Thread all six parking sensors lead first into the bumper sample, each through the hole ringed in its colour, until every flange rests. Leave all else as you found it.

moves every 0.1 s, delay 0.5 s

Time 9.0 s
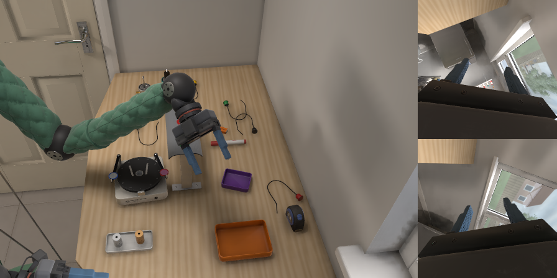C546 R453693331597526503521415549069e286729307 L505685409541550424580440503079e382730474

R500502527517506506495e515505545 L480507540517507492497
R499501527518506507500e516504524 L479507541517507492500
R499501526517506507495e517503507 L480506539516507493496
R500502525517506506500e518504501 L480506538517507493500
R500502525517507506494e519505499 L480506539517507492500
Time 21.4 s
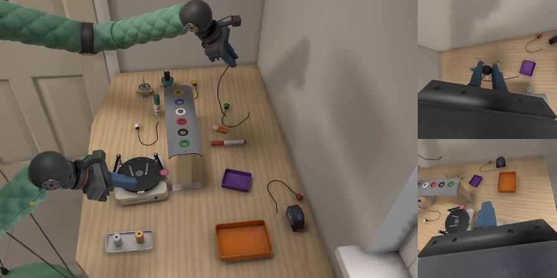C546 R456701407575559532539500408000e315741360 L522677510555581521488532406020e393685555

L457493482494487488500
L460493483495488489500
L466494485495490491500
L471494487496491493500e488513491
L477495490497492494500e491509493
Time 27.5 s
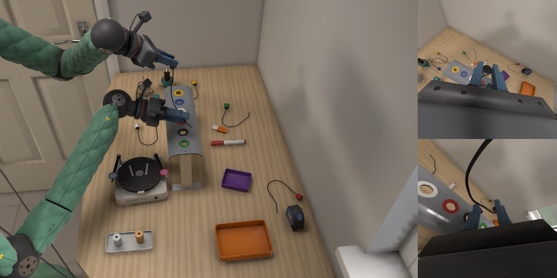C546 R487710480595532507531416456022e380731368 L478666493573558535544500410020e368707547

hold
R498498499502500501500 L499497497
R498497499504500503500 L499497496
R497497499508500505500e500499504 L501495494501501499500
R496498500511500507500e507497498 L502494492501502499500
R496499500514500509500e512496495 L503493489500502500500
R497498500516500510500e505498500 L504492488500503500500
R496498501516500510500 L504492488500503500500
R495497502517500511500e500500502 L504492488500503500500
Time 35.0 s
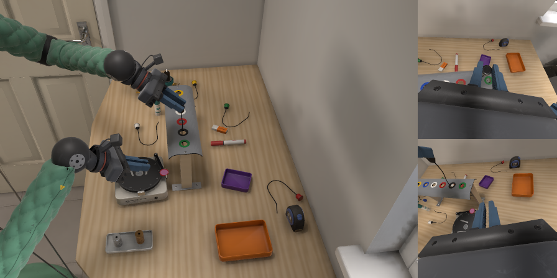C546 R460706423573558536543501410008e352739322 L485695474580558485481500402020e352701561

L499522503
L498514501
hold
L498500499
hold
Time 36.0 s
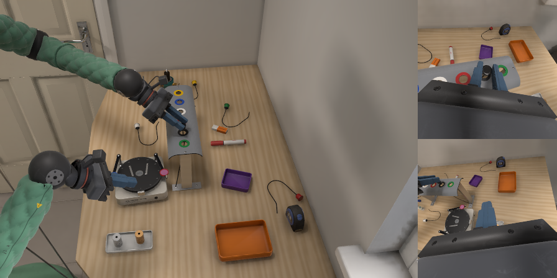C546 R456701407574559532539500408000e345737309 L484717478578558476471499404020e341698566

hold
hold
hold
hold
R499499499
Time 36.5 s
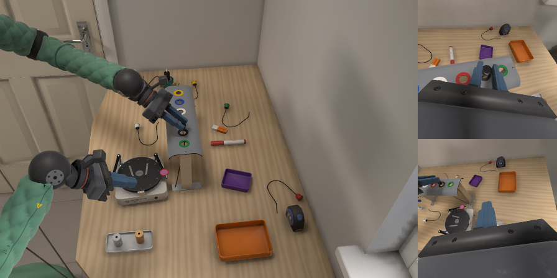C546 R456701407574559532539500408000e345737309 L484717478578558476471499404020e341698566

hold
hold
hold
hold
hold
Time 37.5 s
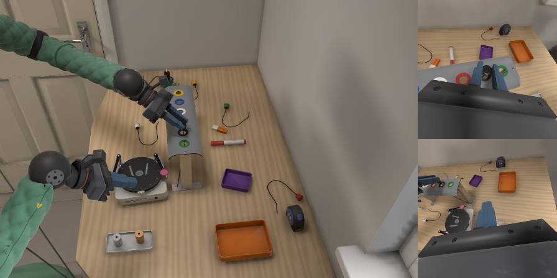C546 R456701407574559532539500408000e345737309 L485717478578558476471499404020e341698566

hold
L499499499501500501500
L499500499501500502500
L499501499501500504500
L499503499502500506500e513494504
L499503499503500507500
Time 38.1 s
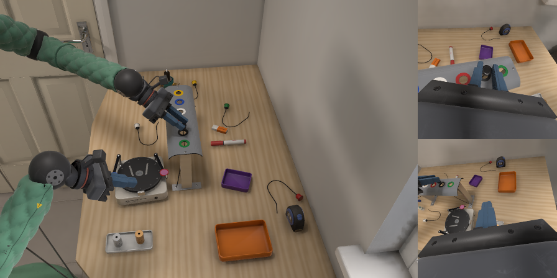C546 R456701407574559532539500408000e345737309 L485717478578558476471499404020e341698566

L499504499502500507500
L498506499501500505500
L498509499
L498509499
L499506499
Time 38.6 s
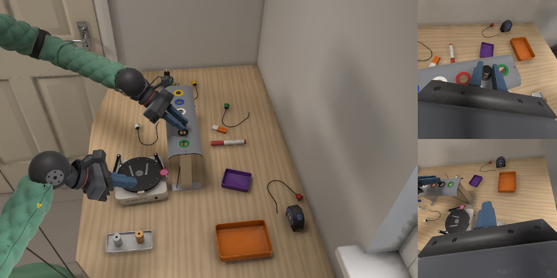C546 R456701407574559532539500408000e345737309 L485718478575562477471500404020e344696566

L499503499501500501500
hold
hold
hold
hold
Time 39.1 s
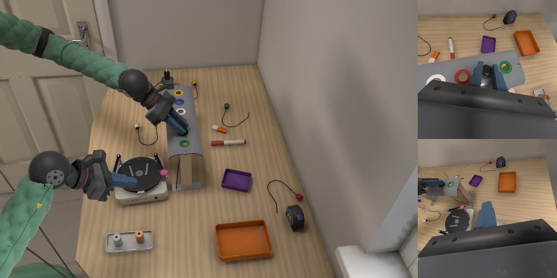C546 R456701407574559532539500408000e345737309 L485722478571567479471500404020e346696566

L499498499500500500513
hold
hold
hold
hold
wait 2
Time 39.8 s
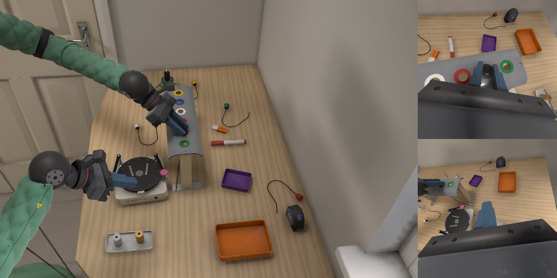C546 R456701407574559532539500408000e345737309 L485723478570568479471500404020e347696566

hold
hold
L496493500500500499503
L493488502500499500509
L495483512498496502500
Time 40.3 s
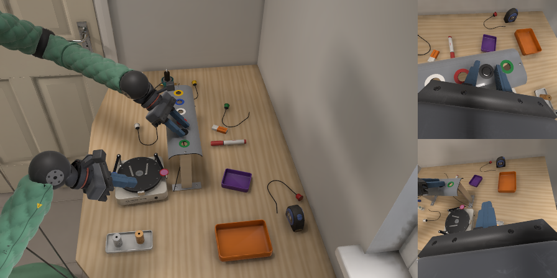C546 R456701407574559532539500408000e345737309 L485723478570568479471500404033e347696566

L500483523496492504500
L507488534495488505500
L512496538494485506500
L516499541493484507500
L517499542493484508500
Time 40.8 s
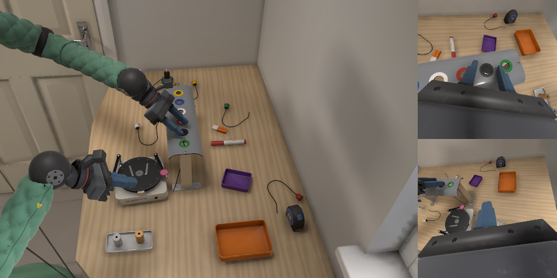C546 R456701407574559532539500408000e345737309 L483721479570568480472500404042e346695567

L516500541493484508500
L515502539493484508500
L514503537493484509500
L514505535493485509500
L515507533493485510500
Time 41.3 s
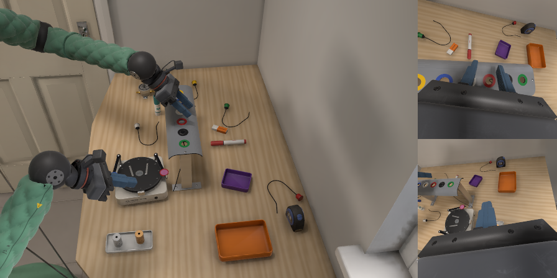C546 R456701407574559532539500408000e345737309 L489717498566574488496487401042e346692570

L515510531493486511500
L515511530493486511500
L514513528493487511500
L513514526493488512500
L513515525493488513500
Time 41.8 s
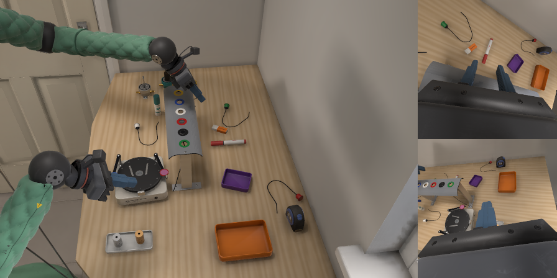C546 R456701407574559532539500408000e345737309 L498720519556583495527476407042e351692568

L513517522493488513500
L513518522493488513500
L513517522493488513500
L513517522493488513500
L513517522492488513500
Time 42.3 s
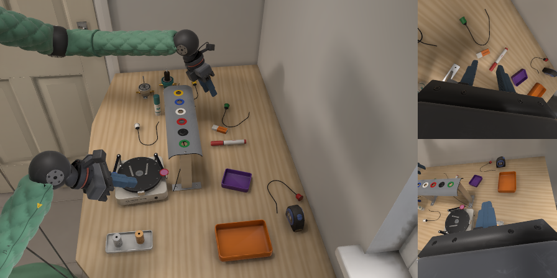C546 R456701407574559532539500408000e345737309 L506728534538592494553473420042e362694564

L513517522493489513500
L513516522493489513500
L513515522493488512500
L513516521493488512500
L513516520493489512500
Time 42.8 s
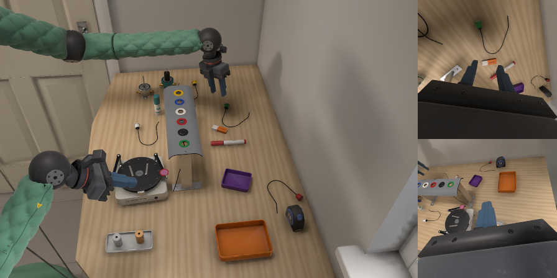C546 R456701407574559532539500408000e345737309 L514738546516598487575479437042e377694557

L512519518494490511500
L509522515496492509500
L504520508498495505500
L500513502500498502500
L497506500
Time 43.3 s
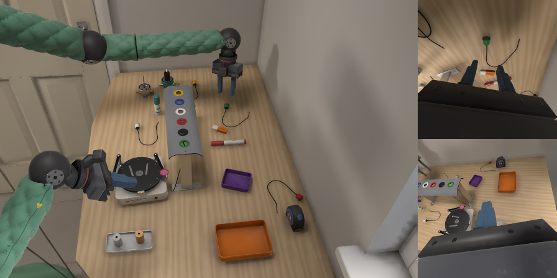C546 R456701407574559532539500408000e345737309 L522748558497597474590491457042e397689548

hold
hold
hold
hold
L498499499500499500496
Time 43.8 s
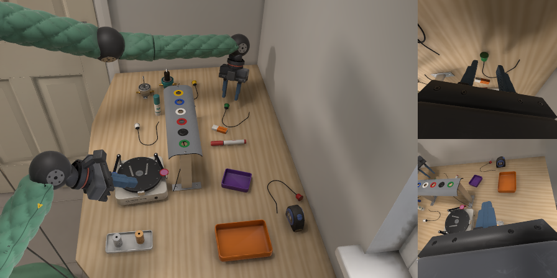C546 R456701407574559532539500408000e345737309 L526758564488594467594500466042e414680540

L497501499500498500500
L496504500500496500500
L495506500500493500500
L493508500500492500500
L493510500500492500500
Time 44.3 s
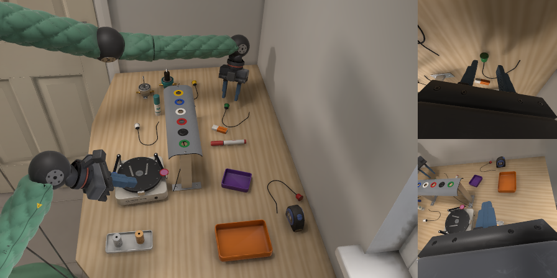C546 R456701407574559532539500408000e345737309 L526759564489594468594500466042e414680539

L495512500500494499500
L497514499
L497511499500499500500
L498506498
L498501499
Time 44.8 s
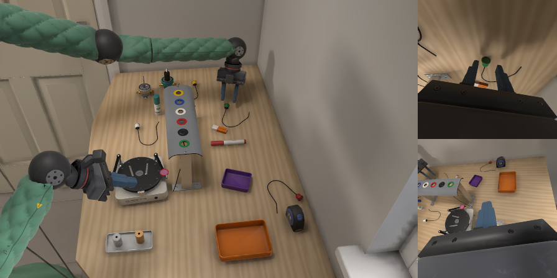C546 R456701407574559532539500408000e345737309 L524763564491594467597500476038e412683540

hold
hold
L498497499501500500462
hold
hold
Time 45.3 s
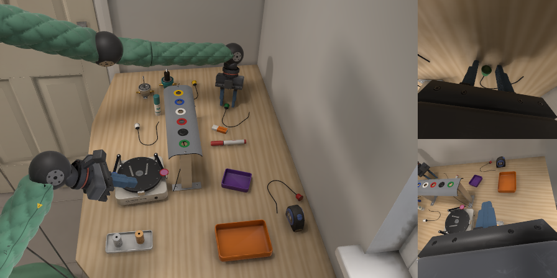C546 R456701407574559532539500408000e345737309 L523769564493594466598500480038e412684538

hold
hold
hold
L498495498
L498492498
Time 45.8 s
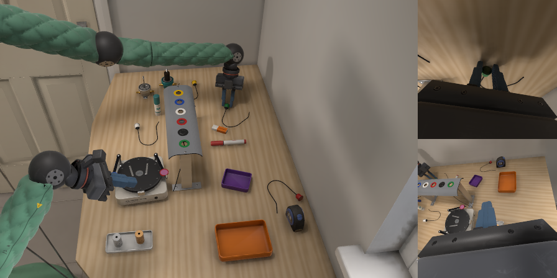C546 R456701407574559532539500408000e345737309 L523769565493594467598500480021e413684538

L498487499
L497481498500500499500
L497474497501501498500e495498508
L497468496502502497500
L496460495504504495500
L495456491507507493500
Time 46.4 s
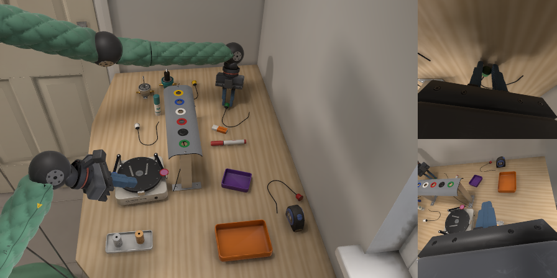C546 R456701407574559532539500408000e345737309 L523768565493594467598500480020e412684538

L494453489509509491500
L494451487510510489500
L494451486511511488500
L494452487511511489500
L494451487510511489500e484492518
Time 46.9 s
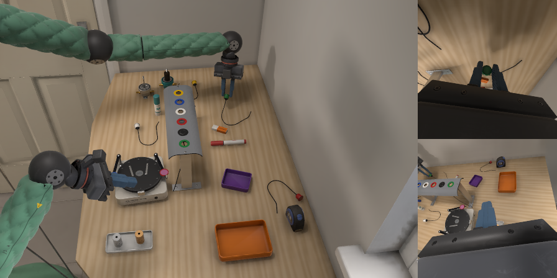C546 R456701407574559532539500408000e345737309 L522753563497596472597495475021e402687545

L494451487510510489500
R499499499 L494450486511510488500
L494450485511511488500
L494450486511511489500
L494449486511511489500
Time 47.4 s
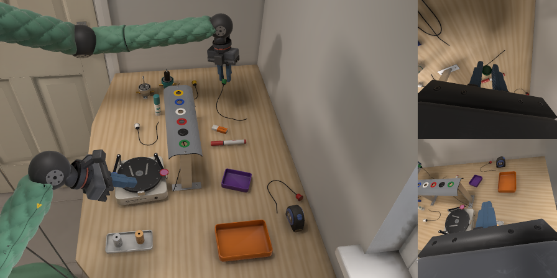C546 R456701407574559532539500408000e345737309 L519728557513599490588484456020e387688556

L493451484511511488500
L492454481511511488500
L490457477511510489500
L488461472511510489500e492490510
L485465466511511488500
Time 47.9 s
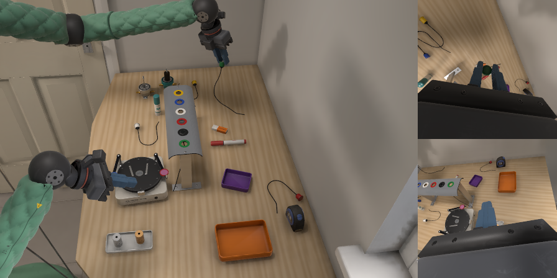C546 R456701407574559532539500408000e345737309 L517703550534594505573477436020e378683566

L482468460511511488500
L480475457510510489500
L479481454510509490500
L478486451509509491500
L477490450509508491500
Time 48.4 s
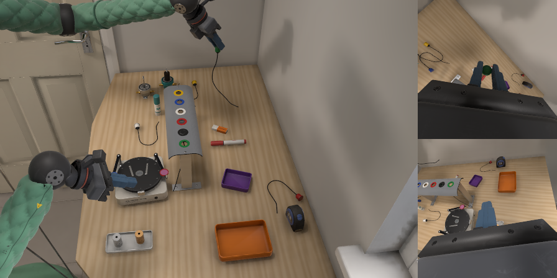C546 R456701407574559532539500408000e345737309 L512681539555583515554478419020e371677573

L476491450509508491500
L476492450508508491500e501509493
L477492452508508492500
L479492456507507493500
L482493462506506494500
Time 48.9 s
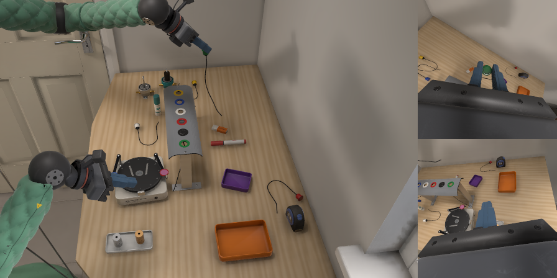C546 R456701407574559532539500408000e345737309 L501671516572568517536485408020e366677575

L484494467505505494500
L488495474504504495500
L490496480503503497500
L493497486502502498500
L495498492502502499500
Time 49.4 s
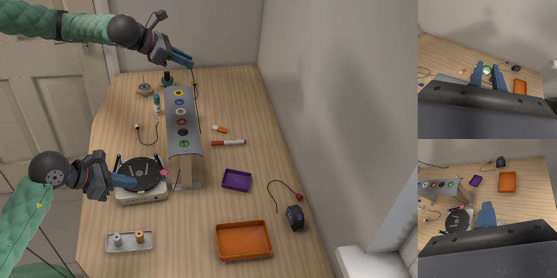C546 R456701407574559532539500408000e345737309 L489667492583554515522495403020e366682572

L497498496501501499500
hold
hold
hold
hold
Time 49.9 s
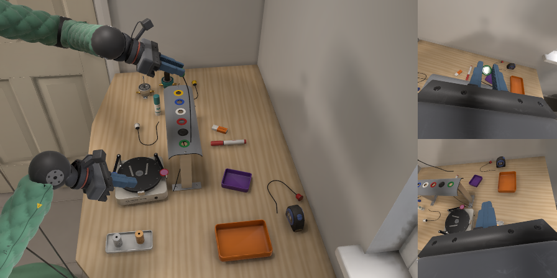C546 R456701407574559532539500408000e345737309 L484666481587548513516499401020e368686568

hold
R501499505499501499500
R503500512497502497510
R506501525493504494509
R510502536491506491516
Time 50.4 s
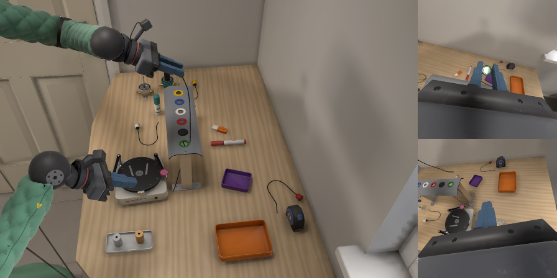C546 R456701407574559532539500408000e345737309 L484666481587547513515499401020e368686568

R512502544489507489500e518505549
R513503548488508488508e520503551
R513502550488508488500 L499498498
R513502550488508488507
R513501549487508487500e523496550
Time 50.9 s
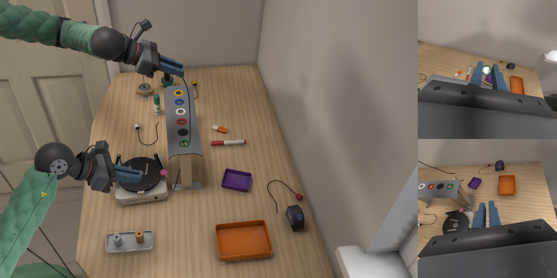C546 R458702414579556525535492407008e347738316 L484666481587547513515500401020e368686568

R512501549487507487508e525493547
R512501549488507488500e526491547
R514501547489507489503e526489546
R519502535491506491500e527488537
R523503523494504493500e534487521
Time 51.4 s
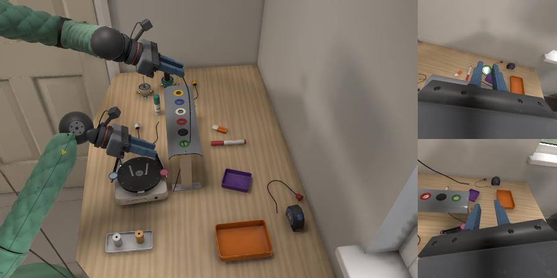C546 R466704440591541501517465408031e356740342 L484666481587547513515499401020e368686568

R522503509497502497500e531489508
R517502500499500499500
R508500497
hold
hold
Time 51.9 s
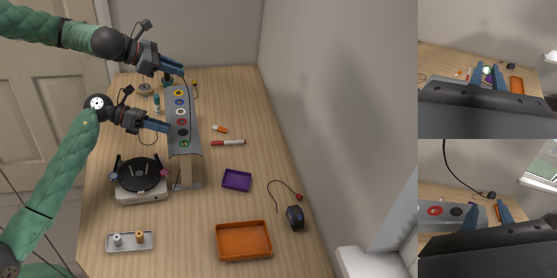C546 R476706463596521483497446416042e368736364 L484666481587547513515499401020e368686568

hold
hold
R500499499
hold
hold
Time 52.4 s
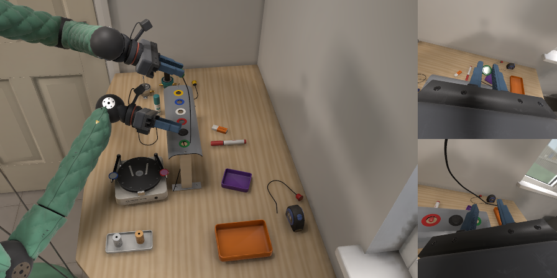C546 R482707464596519482495444417042e376733365 L484666481587547513515499401020e368687568

hold
hold
R498498499
hold
hold
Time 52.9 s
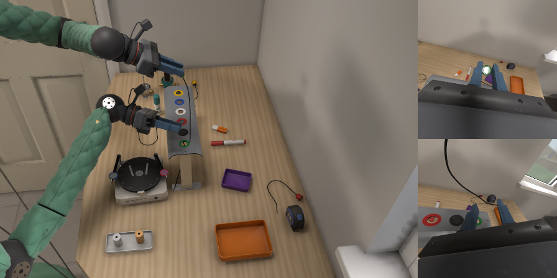C546 R482707464596519482496444417042e376733365 L484666481587547513515499401020e368687568

hold
R504499500500500500497
R510499502
R518500505
R523501506500500500494
R520500505
R514499503
R506499501
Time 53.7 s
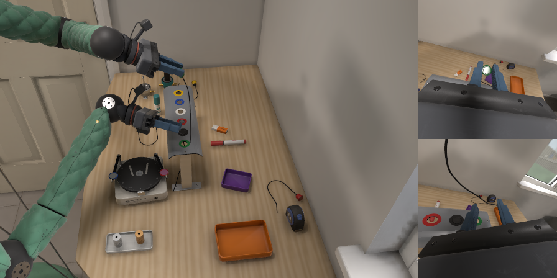C546 R482707465596519482496444417042e376733365 L484666481587547513515499401020e368687568

hold
hold
R499498499500500500467
hold
hold
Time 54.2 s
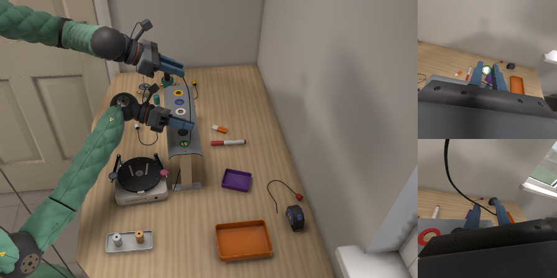C546 R492708467596519482495444417033e382730370 L484666481587547513515499401020e368686568

hold
hold
hold
hold
hold
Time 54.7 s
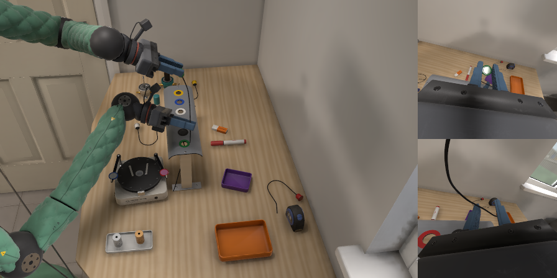C546 R493708468596519482495444417026e382730370 L484666481587547513515499401020e368686568

R498499499502500501500 L499497497
R497499499504501502500e503498504 L499496495e503497501
R496499499507501504500e509496502 L500495492500501500500
R495499499509502505500e512495500 L501493490500502500500
R493499499511502507500e506496505 L501492487500503500500
R492499500513502508500e504497507 L501491485
R491500501514503509500e506496506 L500490485500502500500
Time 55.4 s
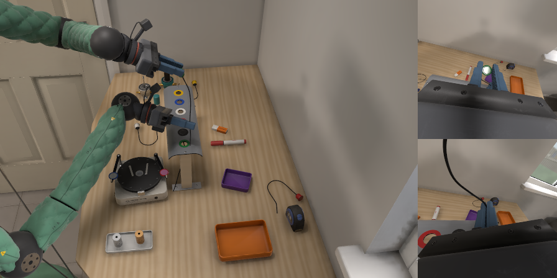C546 R493708468596521482496446416001e382730370 L484665481587547513515499401020e369687567

R492499500513503509500e504497507 L501490485500503500500
R492499500514503509500e504497506 L501491485501503500500
R491500500514503509500e506497503 L501492485501502500500
R491499500514502509500e503497505 L501490484500502500500
R492499500513502509500e503497504 L501491485500503500500
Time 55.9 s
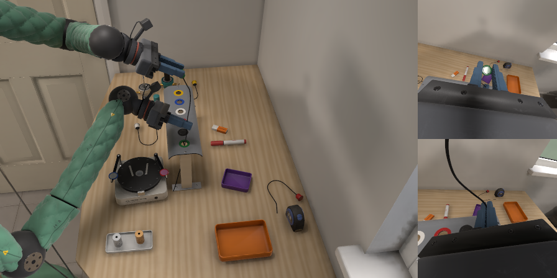C546 R490708468592534484498462407001e384729370 L485662475588547510512499401020e373687565

R492498501512502509500e507496502 L500491486
R493498501511502508500e505497503 L500492488500502500500
R495499500508502505500 L500494491
R496499499505501503500 L500496494500501500500
hold
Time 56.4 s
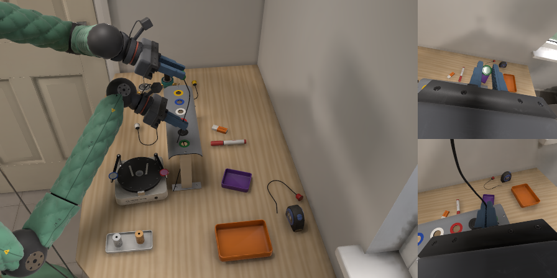C546 R486709469585552490497486401001e385728371 L486658468588547507507500400020e380688561

hold
hold
hold
hold
L498498498
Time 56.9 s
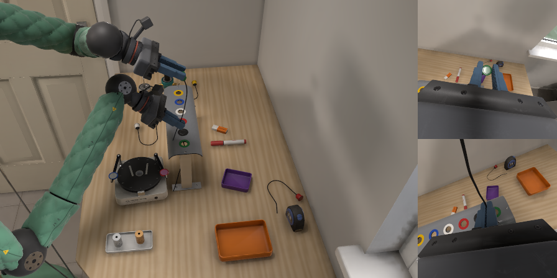C546 R484709469579561496495500400001e384728371 L487656464588548504505500400020e385688558

R500499499
hold
R499498499
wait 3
R501501499 L499501498
R503504499 L499503498
